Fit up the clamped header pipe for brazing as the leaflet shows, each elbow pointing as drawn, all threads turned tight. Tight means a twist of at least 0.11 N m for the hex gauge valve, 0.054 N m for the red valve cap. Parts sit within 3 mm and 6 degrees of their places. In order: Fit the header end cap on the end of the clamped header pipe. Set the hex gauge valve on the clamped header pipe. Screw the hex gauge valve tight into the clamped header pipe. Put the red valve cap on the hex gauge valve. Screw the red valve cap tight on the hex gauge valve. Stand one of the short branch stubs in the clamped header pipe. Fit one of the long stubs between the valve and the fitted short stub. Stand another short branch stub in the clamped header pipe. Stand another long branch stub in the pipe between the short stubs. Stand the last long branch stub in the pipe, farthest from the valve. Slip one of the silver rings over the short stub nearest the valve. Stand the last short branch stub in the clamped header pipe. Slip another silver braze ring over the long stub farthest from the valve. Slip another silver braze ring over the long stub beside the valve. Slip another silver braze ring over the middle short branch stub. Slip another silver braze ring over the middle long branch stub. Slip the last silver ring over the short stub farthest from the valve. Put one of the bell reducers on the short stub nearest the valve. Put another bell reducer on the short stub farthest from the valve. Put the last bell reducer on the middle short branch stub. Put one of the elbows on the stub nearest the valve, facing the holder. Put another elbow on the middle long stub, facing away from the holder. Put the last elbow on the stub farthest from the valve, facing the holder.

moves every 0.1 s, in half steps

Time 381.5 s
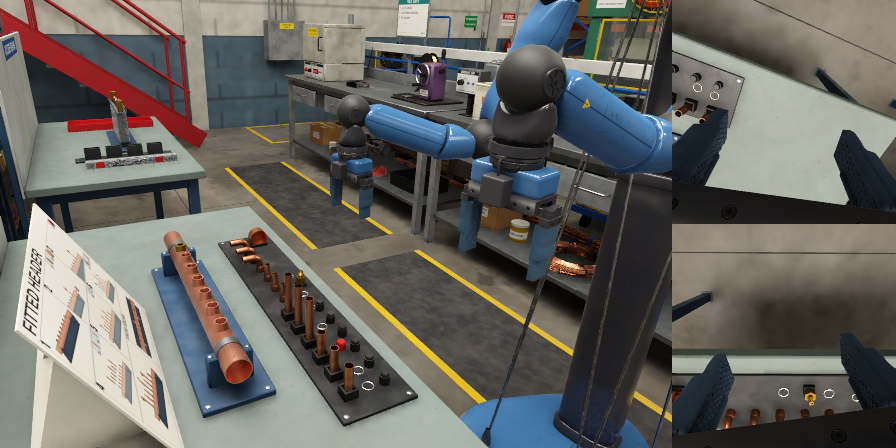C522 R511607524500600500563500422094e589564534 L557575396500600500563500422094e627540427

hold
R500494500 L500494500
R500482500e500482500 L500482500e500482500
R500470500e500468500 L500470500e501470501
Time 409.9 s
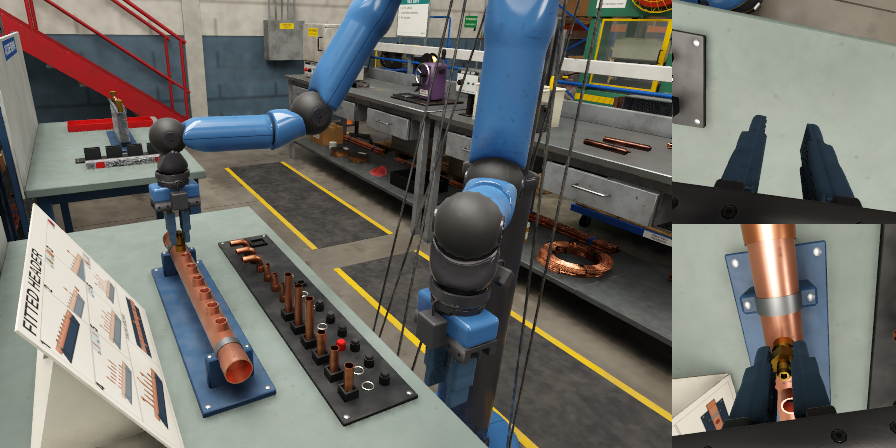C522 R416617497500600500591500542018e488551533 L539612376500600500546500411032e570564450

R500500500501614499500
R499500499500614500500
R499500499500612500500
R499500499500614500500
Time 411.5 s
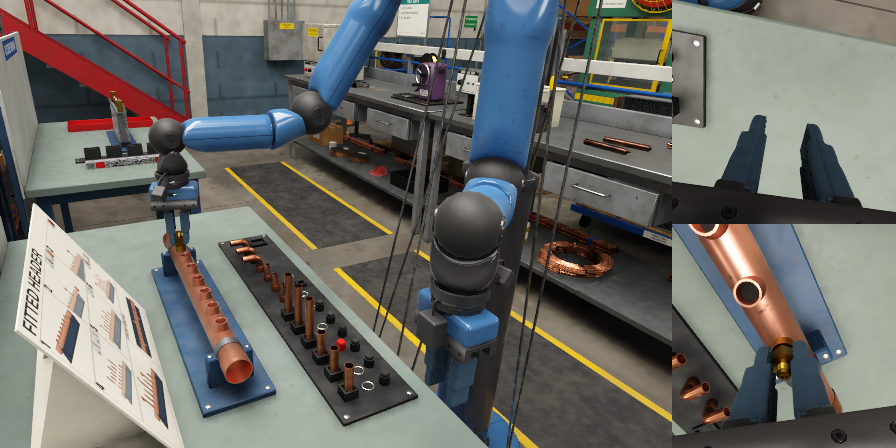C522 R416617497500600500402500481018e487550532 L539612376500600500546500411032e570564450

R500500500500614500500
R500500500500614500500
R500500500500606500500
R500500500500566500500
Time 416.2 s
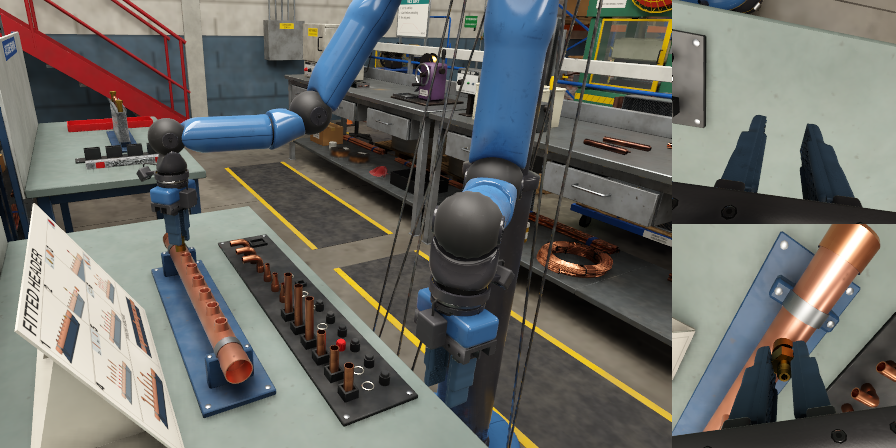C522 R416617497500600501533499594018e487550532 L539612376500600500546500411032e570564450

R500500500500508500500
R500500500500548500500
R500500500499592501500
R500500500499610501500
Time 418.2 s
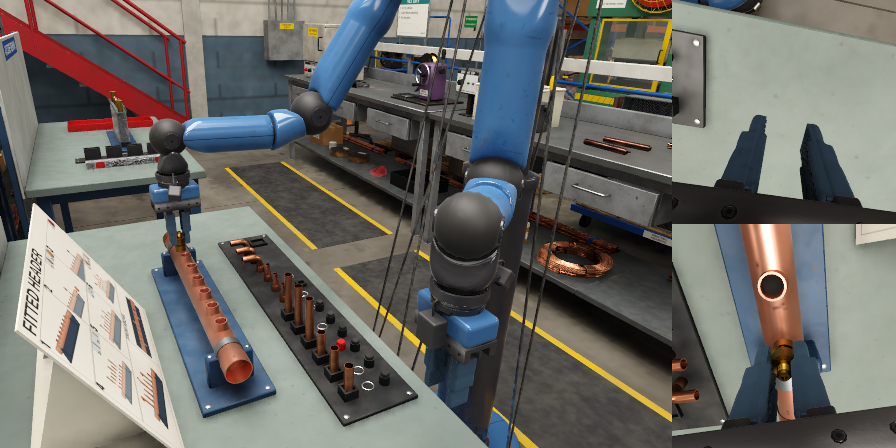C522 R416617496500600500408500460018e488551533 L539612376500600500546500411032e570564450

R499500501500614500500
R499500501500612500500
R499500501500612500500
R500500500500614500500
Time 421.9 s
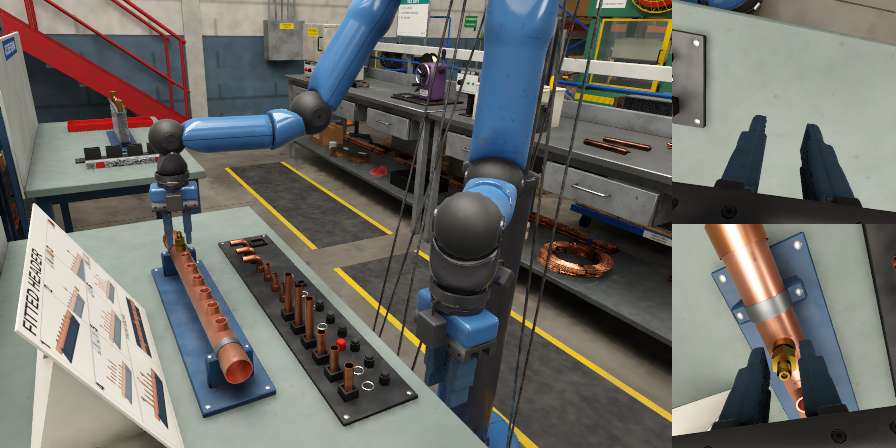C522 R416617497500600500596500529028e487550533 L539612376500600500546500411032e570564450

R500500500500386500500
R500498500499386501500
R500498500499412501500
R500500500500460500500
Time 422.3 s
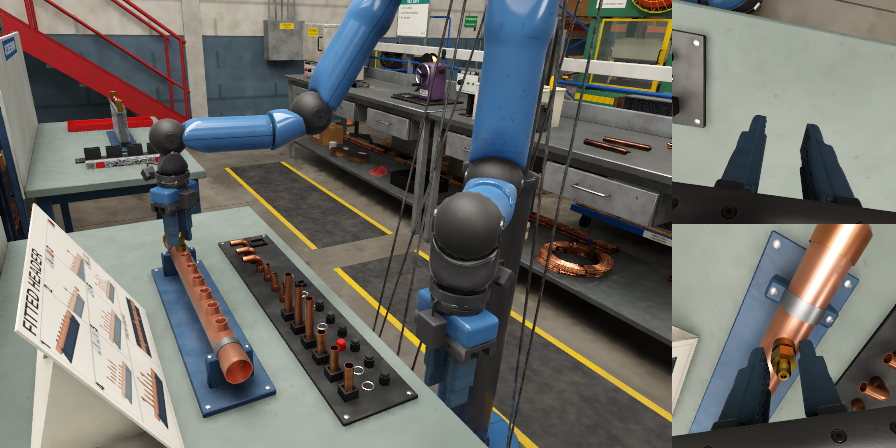C522 R416617497500600500537500593028e487551533 L539612376500600500546500411032e570564450

hold
R500500500500500500500
hold
R501500501500500500472
hold
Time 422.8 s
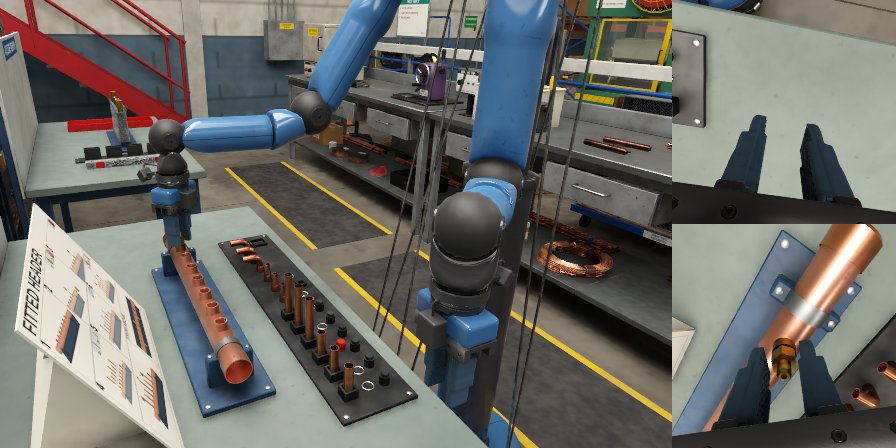C522 R416617497500600500533500595028e487550533 L539612376500600500546500411032e570564450

hold
hold
hold
hold
R500498500500526500500
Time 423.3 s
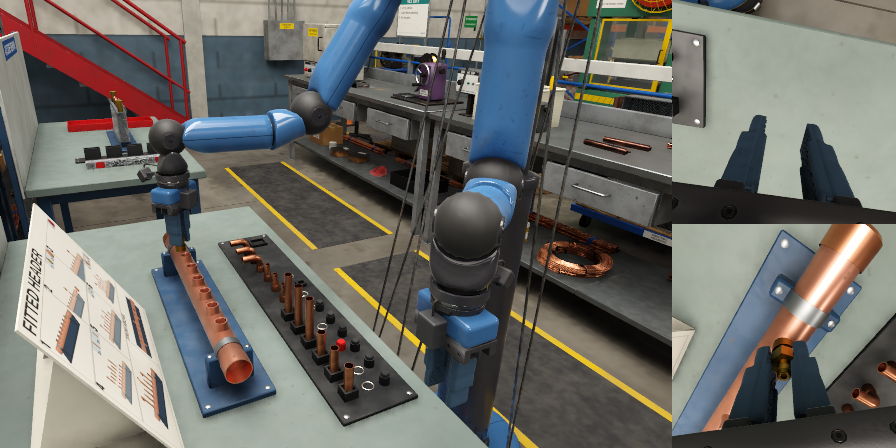C522 R416617497500600500533500595018e487550533 L539612376500600500546500411032e570564450

R499500501500572500500
R499500501500604500500
R499500501500612500500
R499500501500614500500
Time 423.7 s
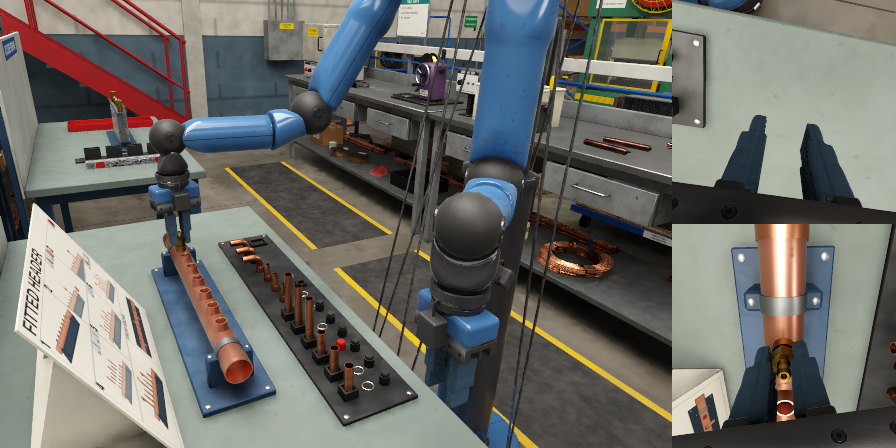C522 R416617497500600500585500552018e487551533 L539612376500600500546500411032e570564450

R499500501500614500500
R499500501500614500500
R499500501500614500500
R499500501500614500500
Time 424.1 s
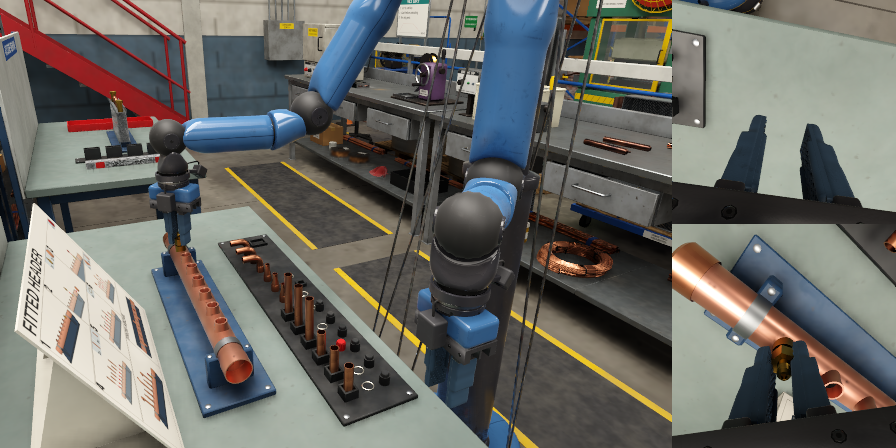C522 R416617497500600500598500478018e488551533 L539612376500600500546500411032e570564450

R499500501500614500500
R501500501499614499500
R501500501499612499500
R501500501499612499500
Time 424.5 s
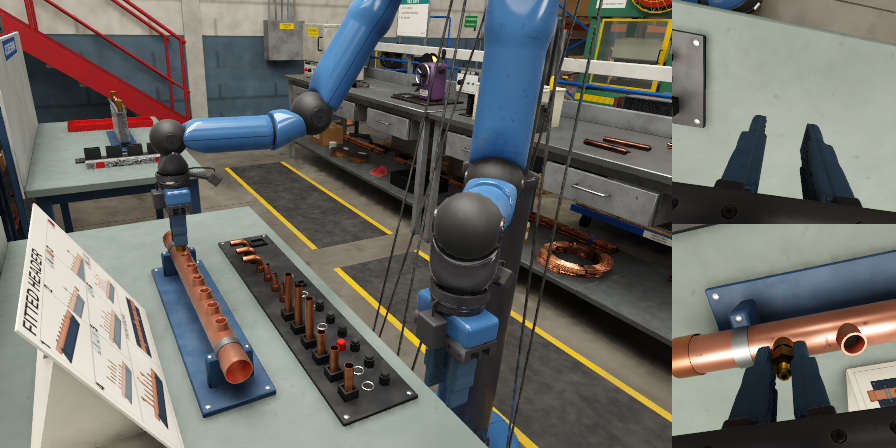C522 R416617497500600500537500407018e488551533 L539612376500600500546500411032e570564450

R501500501499614499500
R501500501499614499500
R501500501499614499500
R500500500499614499500
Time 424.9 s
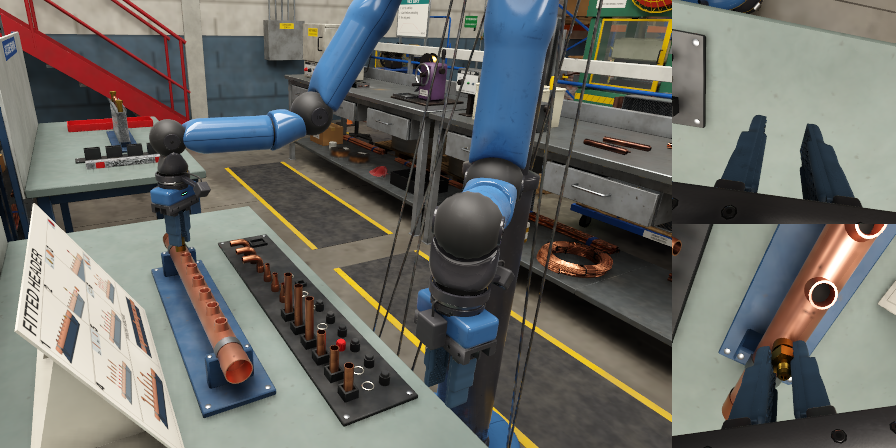C522 R416617497500600500452500412018e488551533 L539612376500600500546500411032e569564450

R500500500499614499500
R500500500500614500500
R501500501500614500500
R501500501499612499500
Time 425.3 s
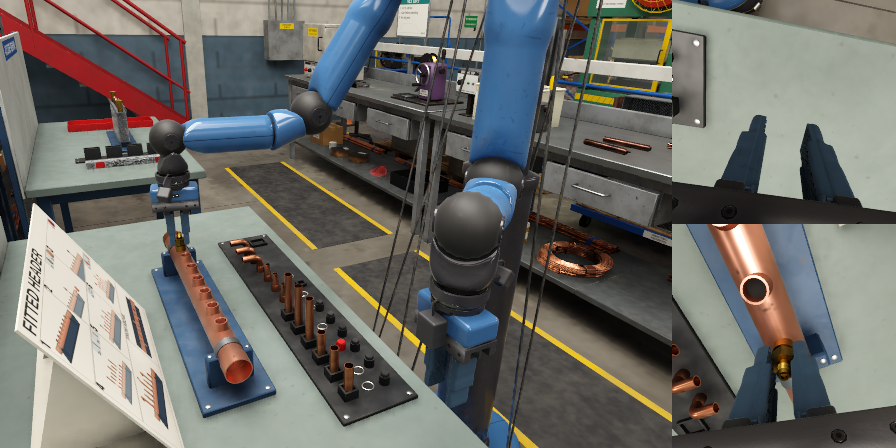C522 R416617497500600500402500480018e487551533 L539612376500600500546500411032e570564450

R500500500500614500500
R500500500500614500500
R500500500500614500500
R500500500500588500500
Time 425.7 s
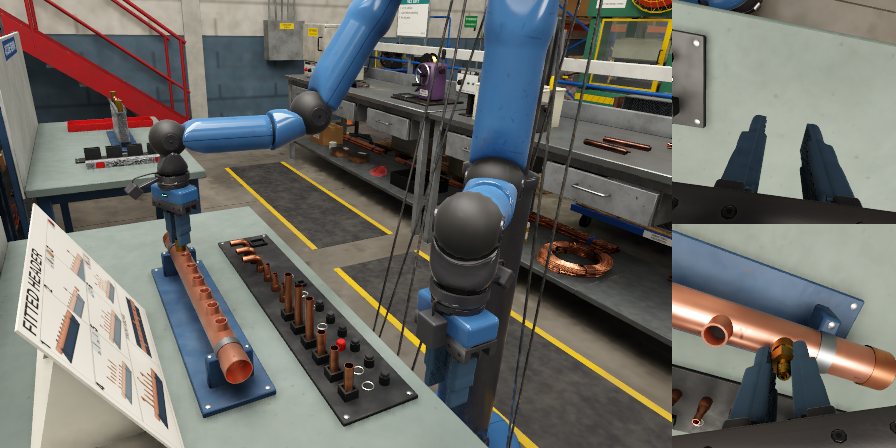C522 R416618497500600500422500562018e487550532 L539612376500600500546500411032e570564450

R500500500500540500500
R500498500500510500500
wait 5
R499496501
hold
hold
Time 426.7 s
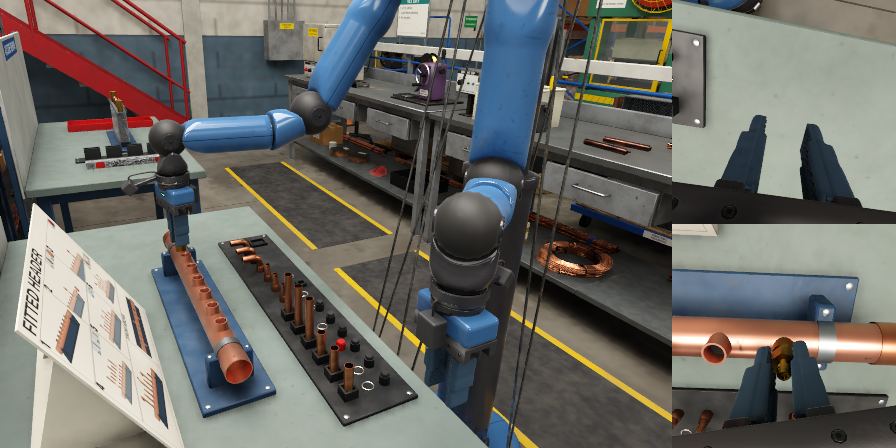C522 R416618497500600500434500576018e487550533 L539612376500600500546500411032e570564450

R499496501500500500510
hold
hold
hold
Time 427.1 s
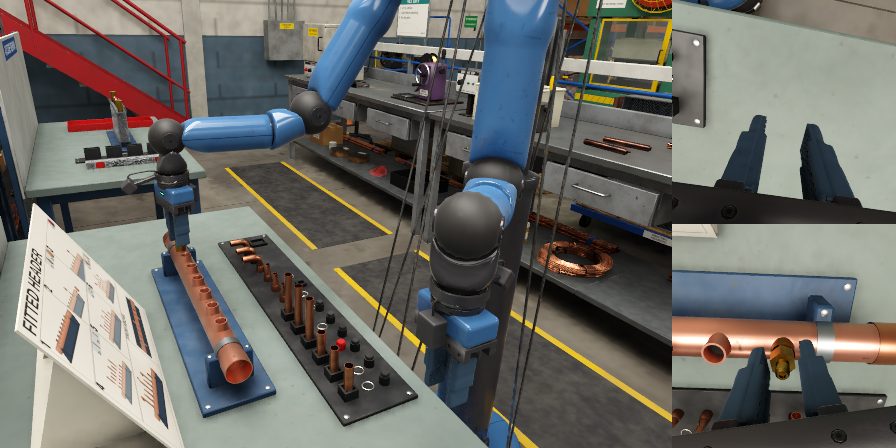C522 R416617497500600500435500576028e487550533 L539612376500600500546500411032e569564450

hold
R503502500
R503502500500474500500
R500500500500430500500
R500498500500402500500
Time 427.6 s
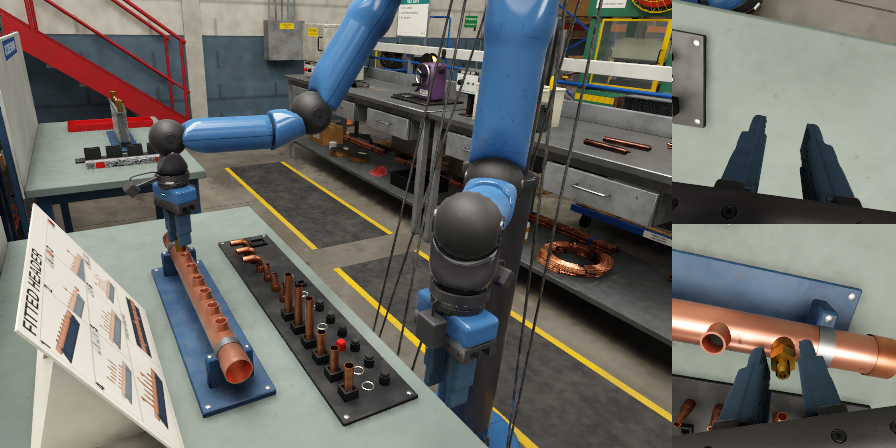C522 R416617497500600500418500557028e487550533 L539612376500600500546500411032e569564450

R500498500500392500500
R500500500500390500500
R500500500500392500500
R500500500500392500500
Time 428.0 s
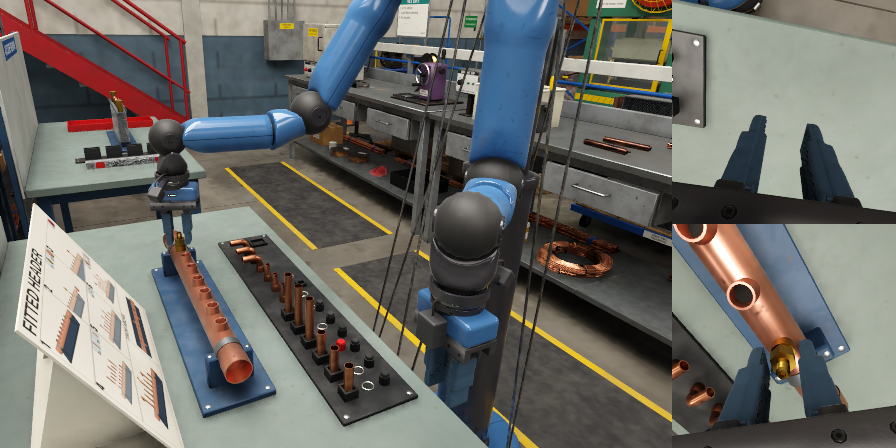C522 R416617497500600501402500478028e487550533 L539612376500600500546500411032e570564450

R500500500500390500500
R500500500499392499500
R500498500499392499500
R500498500500390500500
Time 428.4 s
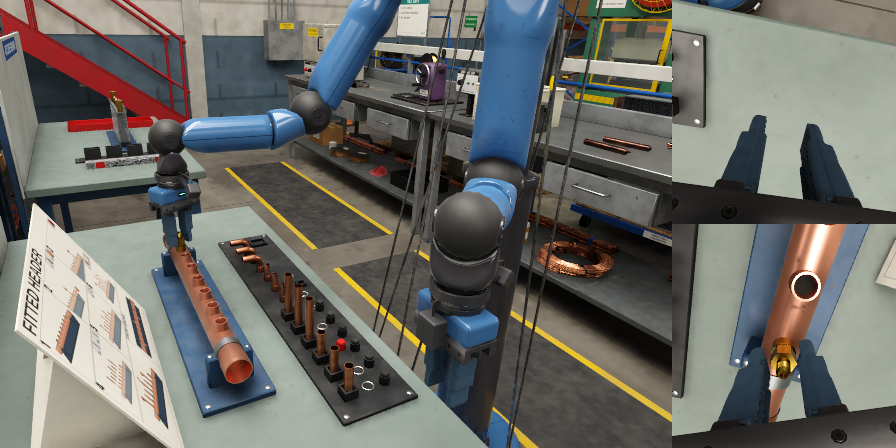C522 R416617497500600500442500418028e487550533 L539612376500600500546500411032e570564450

R501500501499390501500
R501500501500392500500
R500500500500392500500
R500498500500390500500
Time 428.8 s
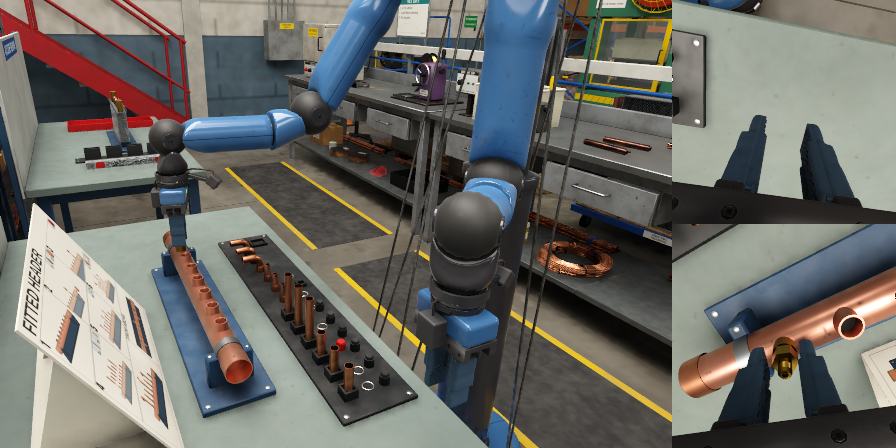C522 R416617497500600500532500405028e487550533 L539612376500600500546500411032e570564450

R500498500500390500500
R500500500500392500500
R500500500499392501500
R500500500499390501500
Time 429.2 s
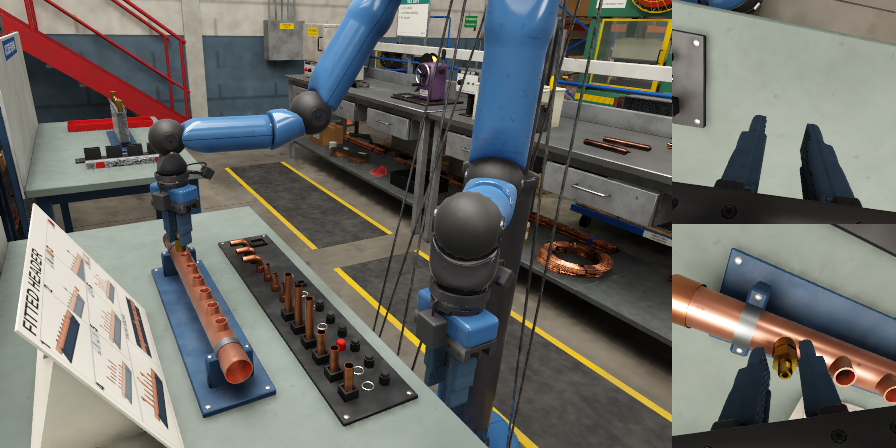C522 R416617497500600499592500461028e487550533 L539612376500600500546500411032e570564450

R501500501500392500500
R500498500500416500500
R500498500500460500500
hold
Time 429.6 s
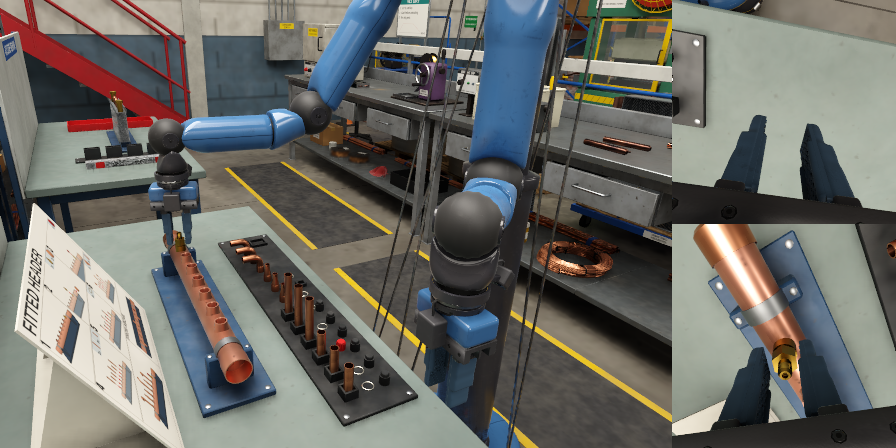C522 R416617497501600499598500519028e487550533 L539612376500600500546500411032e570564450

hold
hold
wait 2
R501502501
hold
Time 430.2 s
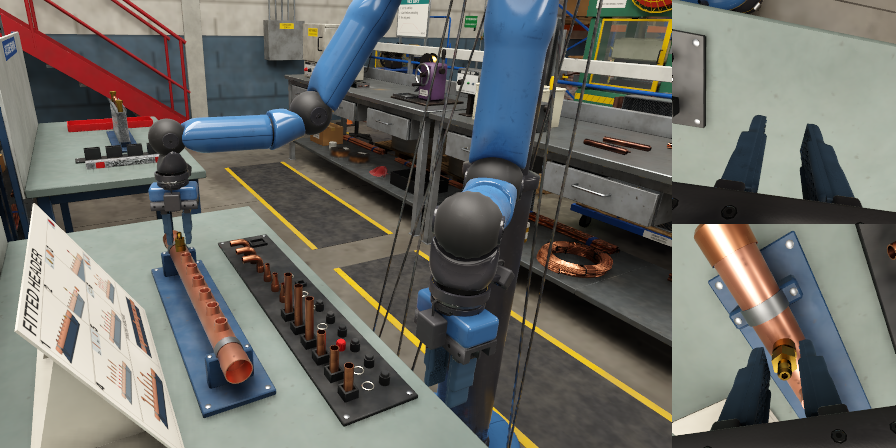C522 R416617497501600500598500519028e487550533 L539612376500600500546500411032e570564450

R500500500
hold
hold
R500500500500500500492
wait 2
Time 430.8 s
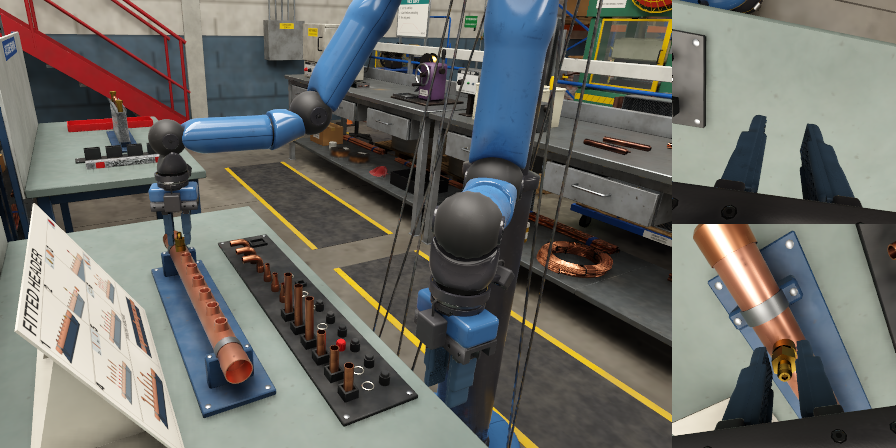C522 R416617497501600500598500519020e487550533 L539612376500600500546500411032e570564450

R500498500500500500492
R501498501500500500492
R500498500
hold
R500498500501500501492
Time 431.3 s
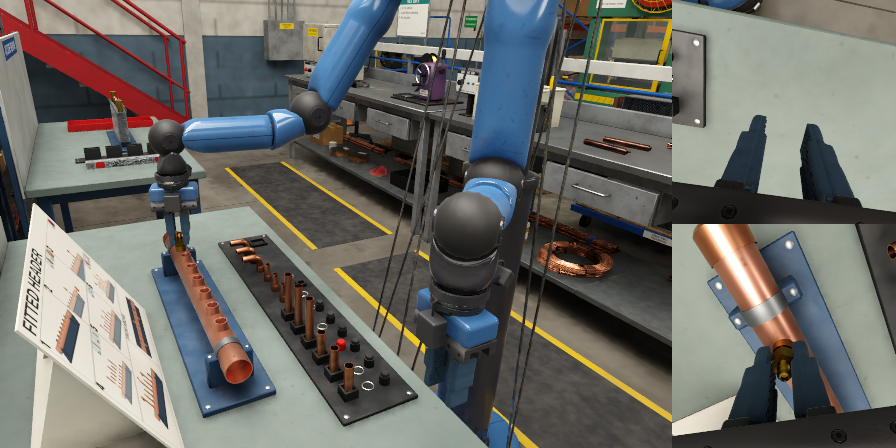C522 R416617497501600500598499519018e487550533 L539612376500600500546500411032e570564450

R500498500501524501500
R500498500500568500500
R500498500500598500500
R501498499500606500500
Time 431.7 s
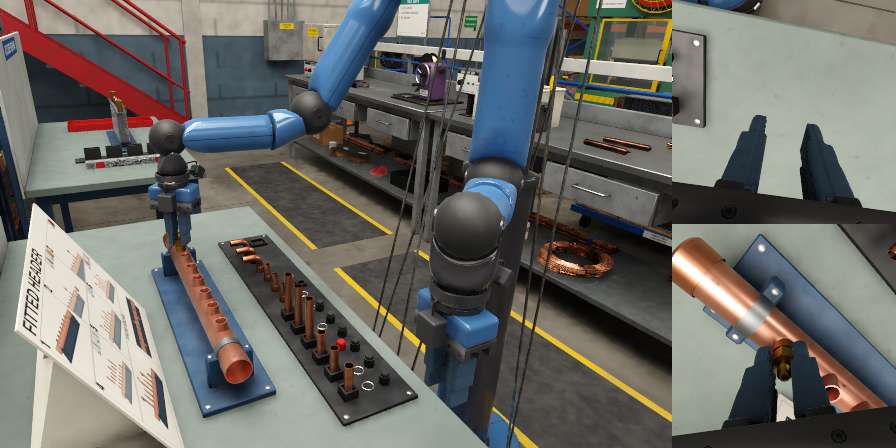C522 R416618497500600500597500474018e487551533 L539612376500600500546500411032e570564450

R501498499500608500500
R501498499500608500500
R501498499500608500500
R501498499500608500500
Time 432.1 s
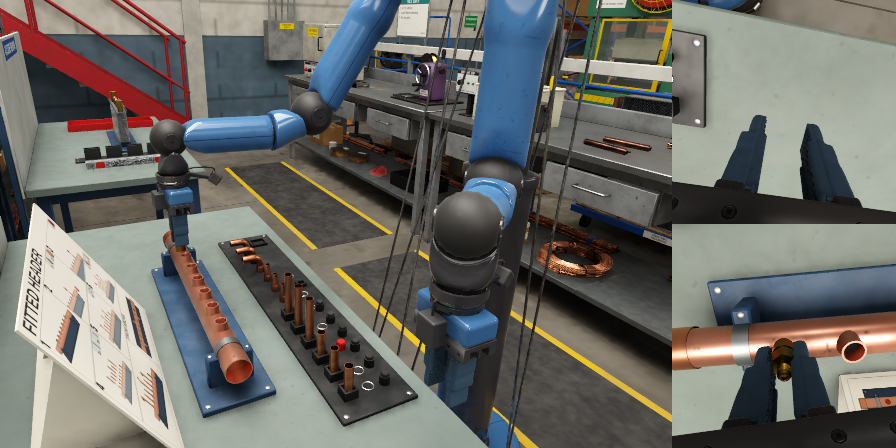C522 R417618497500600500546500411018e488551533 L539612376500600500546500411032e569564450

R501498499500608500500
R501498499500608500500
R500498497500608500500
R500498497499608499500
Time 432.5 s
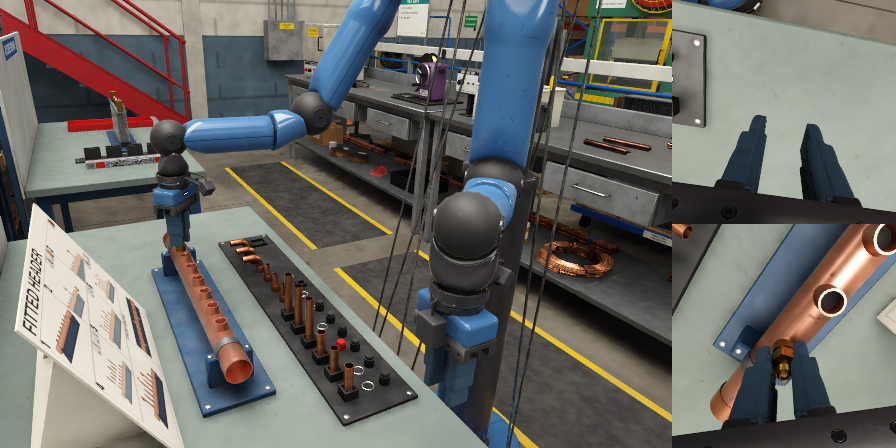C522 R417618497499600500476500403018e488551533 L539612376500600500546500411032e569564450

R500498497499608499500
R499498499500608500500
R499498499500608500500
R499498499499608499500
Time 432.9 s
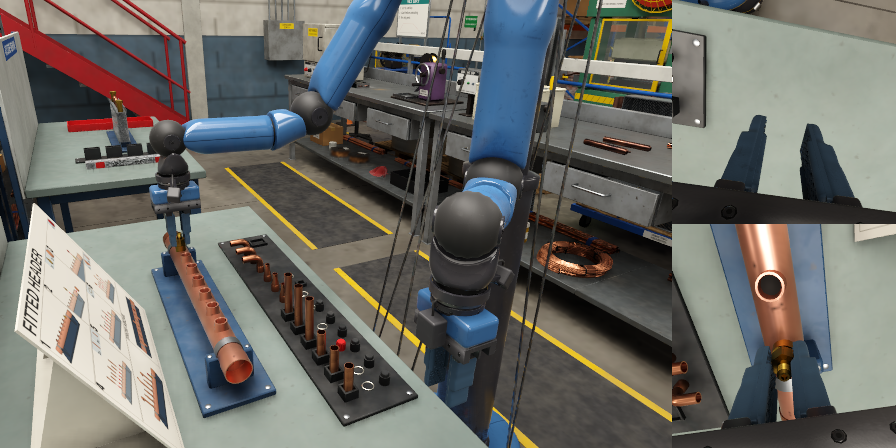C522 R416618496500600500408500462018e488551532 L539612376500600500546500411032e570564450

R499498499499594499500
R499498499500570500500
R499498499500554500500
R499498499500550500500
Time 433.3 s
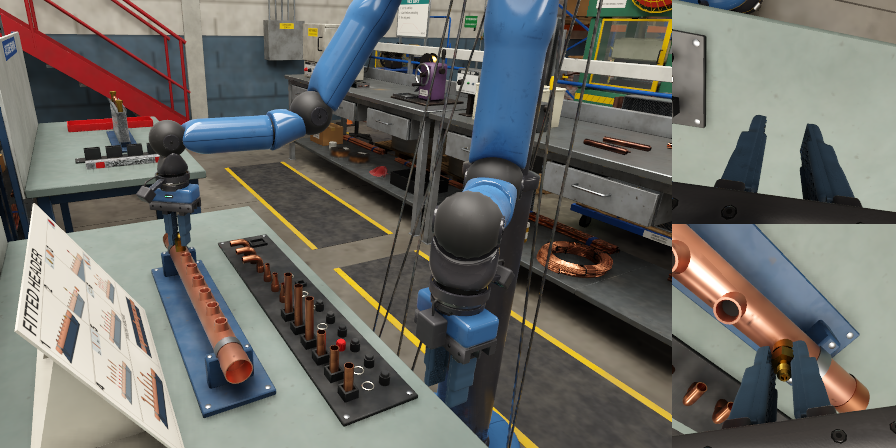C522 R416618496500600500402500518018e487550532 L539612376500600500546500411032e570564450

R499498499500550500500
R499498499500550500500
R500498500500540500500
R499498501500520500500
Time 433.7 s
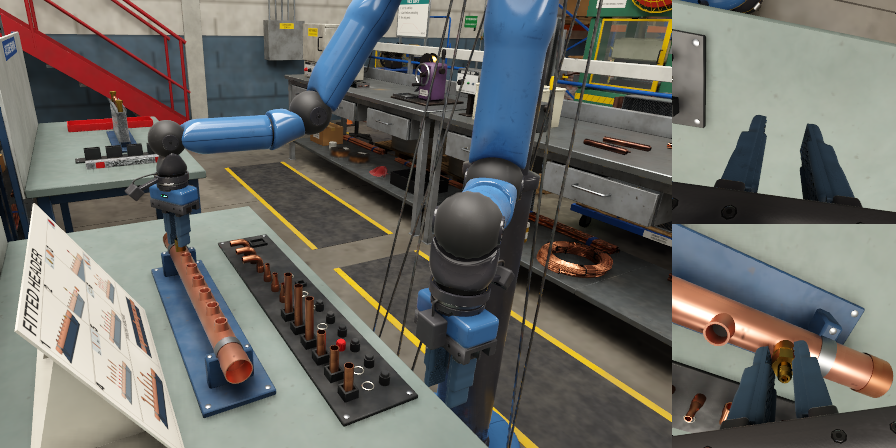C522 R416618496500600500413500549020e487550532 L539612376500600500546500411032e570564450

hold
hold
R501498501500502500510
hold
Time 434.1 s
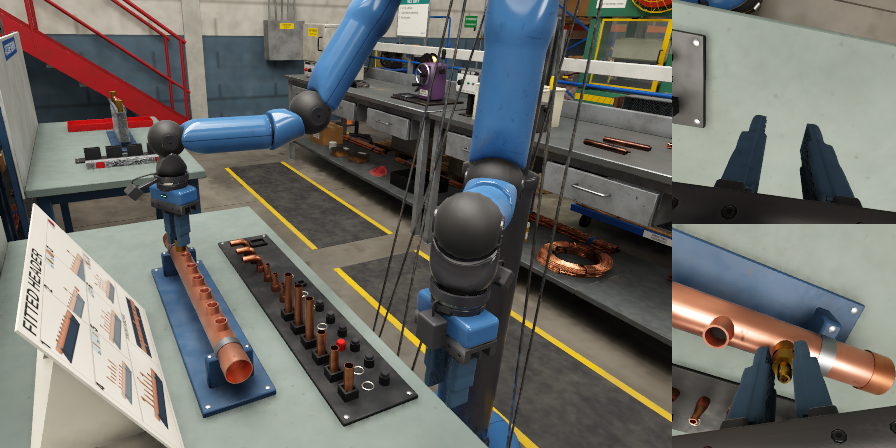C522 R416618496500600500414500551020e487550532 L539612376500600500546500411032e570564450

hold
hold
R501500501500502500500
hold
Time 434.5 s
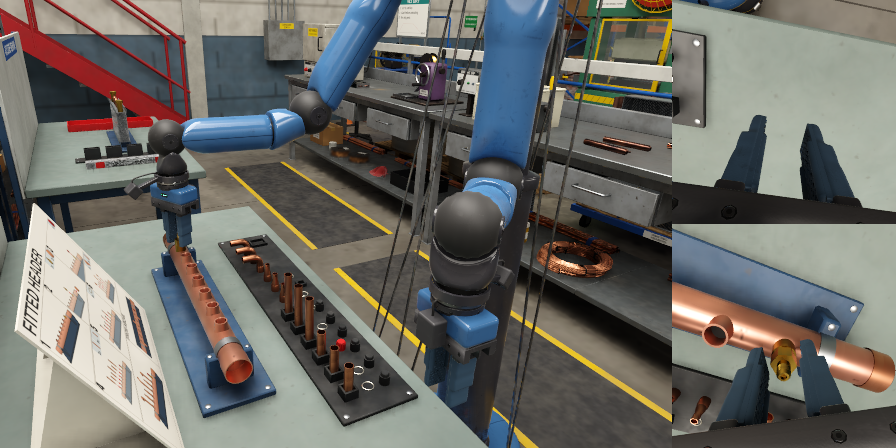C522 R416617496500600500415500552030e487550532 L539612376500600500546500411032e569564450

R500492500
R501476499
R511452494500494500500
R525430484500484500500
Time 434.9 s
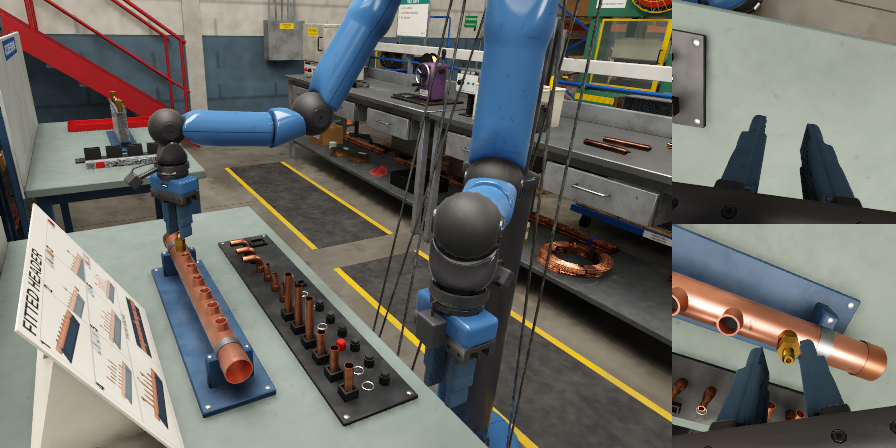C522 R418610495500600500413500549030e488551532 L539612376500600500546500411032e570564450

R545428470500470500500
R567442458500456500500
R581460449500446500500
R589476442501442499500
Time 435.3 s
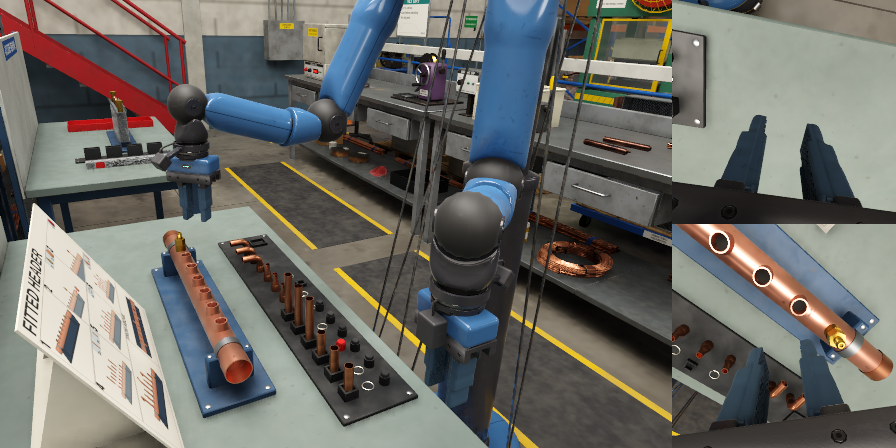C522 R433598485499600500401499516030e496554531 L539612376500600500546500411032e570564450

R593488441501440499500
R593498441499440499500
R593506441499438499500
R592510442501438499500
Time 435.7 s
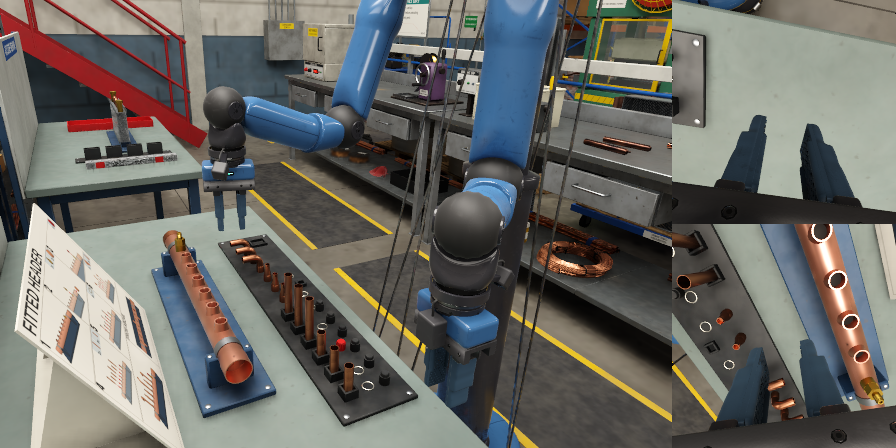C522 R453598472499600500405499469030e506557529 L539612376500600500546500411032e570564450

R592512442501440499500
R590516441499440499500
R590520441499440499500
R589524442500442500500
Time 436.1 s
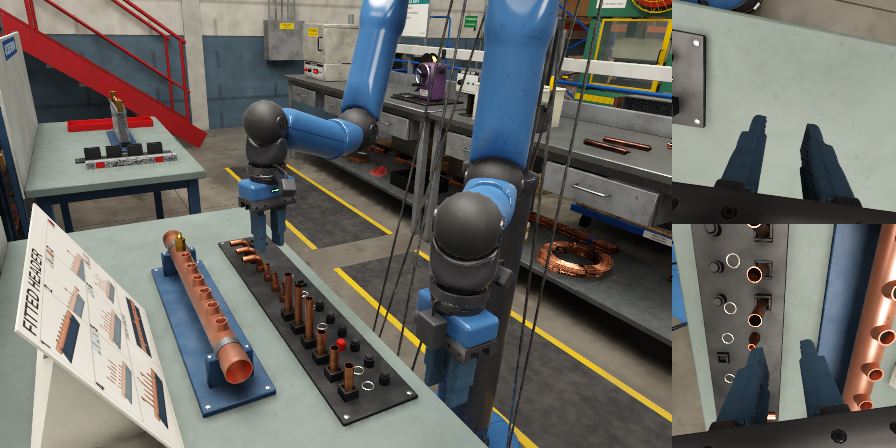C522 R474602459499600500429500430030e513558527 L539612376500600500546500411032e570564450

R589528442499442499500
R587532444499442499500
R585540444500444500500
R582548447500448500500
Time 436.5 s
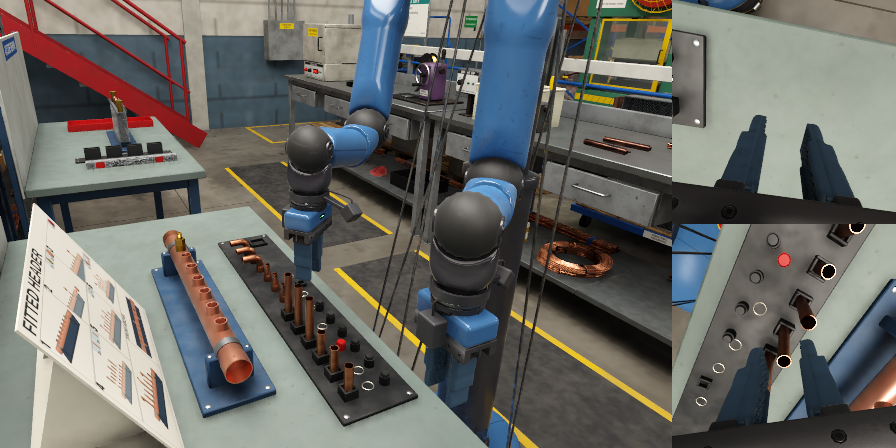C522 R493610446499600501466500406030e519558522 L539612376500600500546500411032e570564450

R574560453499452499500
R563574460499458499500
R546580469499468499500
R527578481499482499500
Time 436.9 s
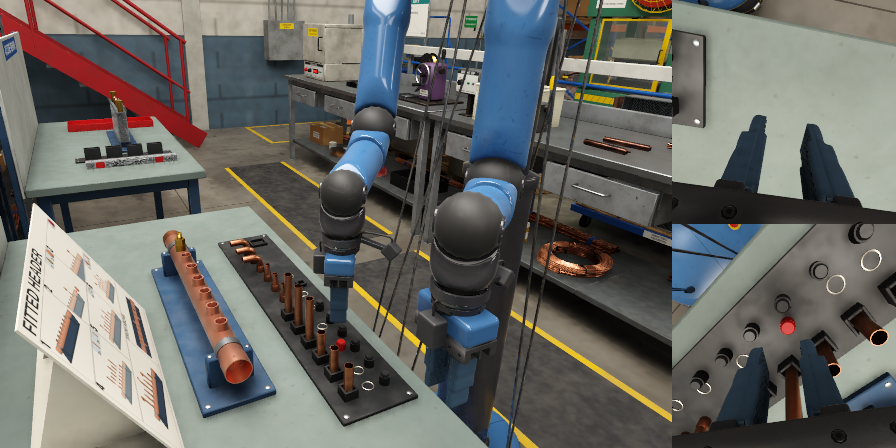C522 R505625439499600501493500400030e522556516 L539612376500600500546500411032e570564450

R511566491499492499500
R503544497
R500522500
R499508501
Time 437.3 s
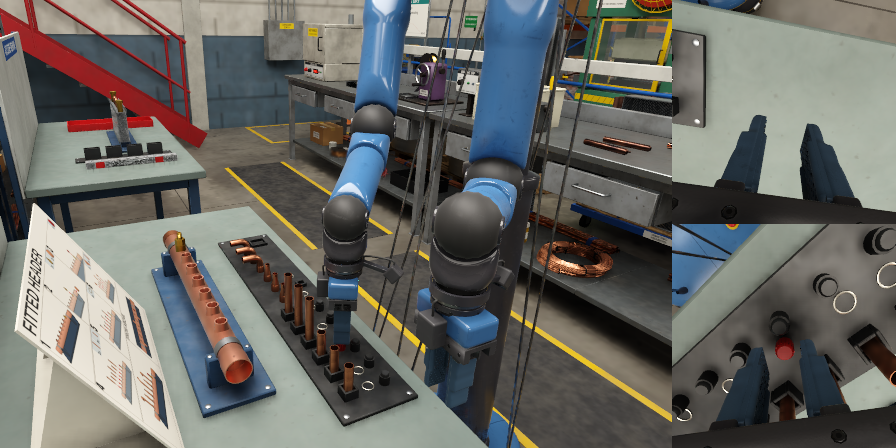C522 R507635438500600500497500400030e522554513 L539612376500600500546500411032e570564450

hold
hold
R500500500
R500506500
R499516499
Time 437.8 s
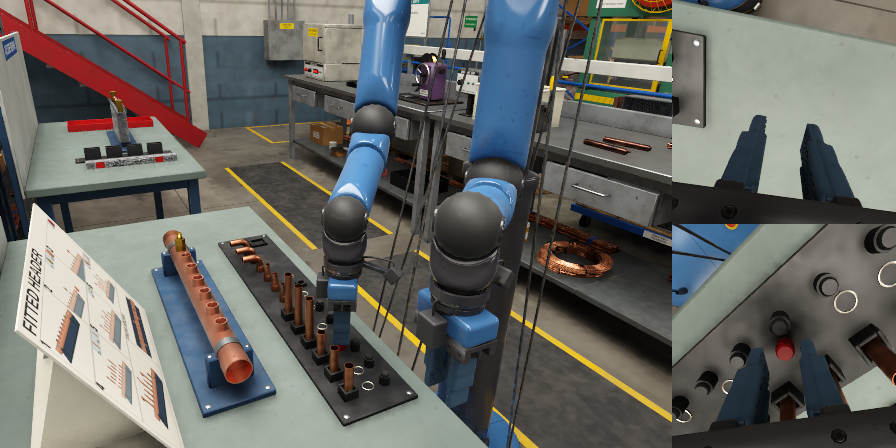C522 R506636438500600500496500400030e522554513 L539612376500600500546500411032e570564450

R499520499
R500520500
R501514499
hold
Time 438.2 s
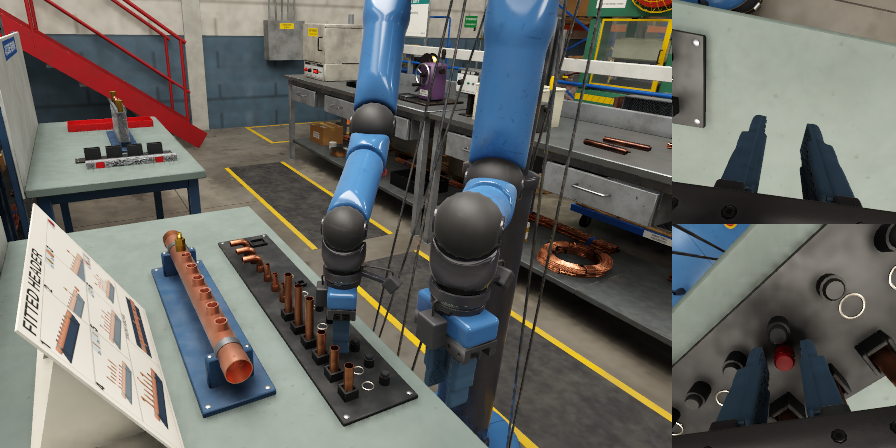C522 R506640438500600500496500400030e521553511 L539612376500600500546500411032e570564450

R500500500
hold
hold
R500500500500502500470
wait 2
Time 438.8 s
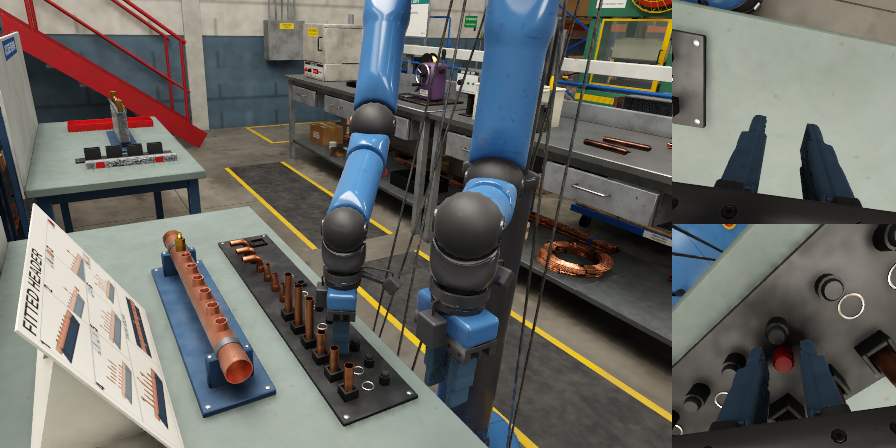C522 R506640438500600500495500400030e521553511 L539612376500600500546500411032e570564450

hold
hold
hold
R501490501
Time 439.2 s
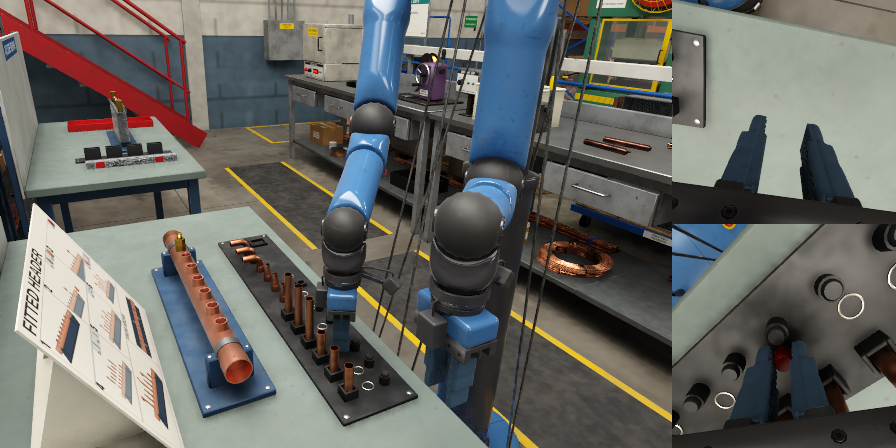C522 R506640437500600500495500400016e521553511 L539612376500600500546500411032e570564450

R501476501
R499452501500498500500
R497424500
R490412505500490500500
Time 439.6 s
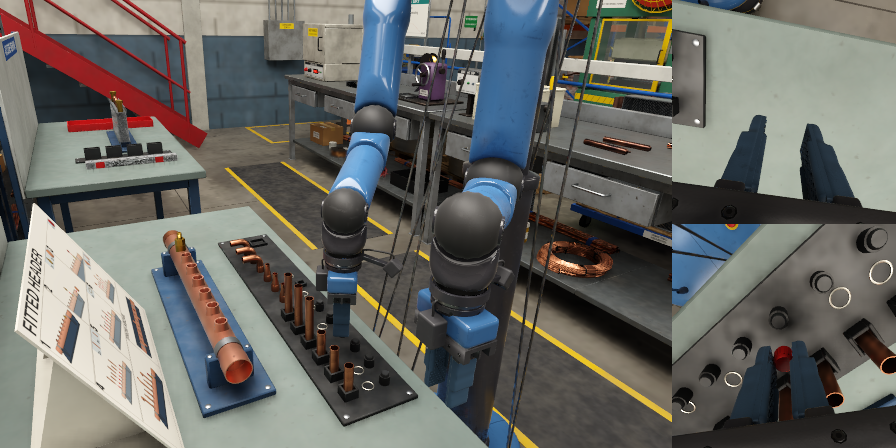C522 R506630438500600500496500400016e522555515 L539612376500600500546500411032e570564450

R478412515500476500500
R459422528501456501500
R439434539501434501500
R425448548501420499500
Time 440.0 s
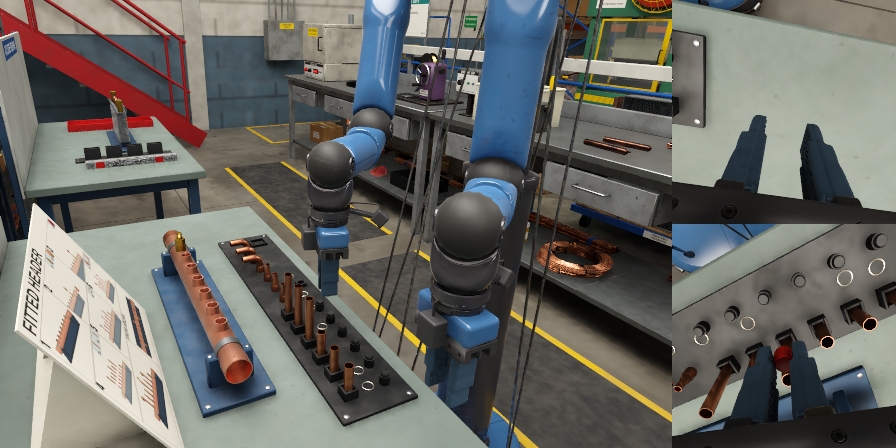C522 R498612443500600499529499404016e520557520 L539612376500600500546500411032e570564450

R417464554501412499500
R414476557501408501500
R414484557500406503500
R415490556500406503500
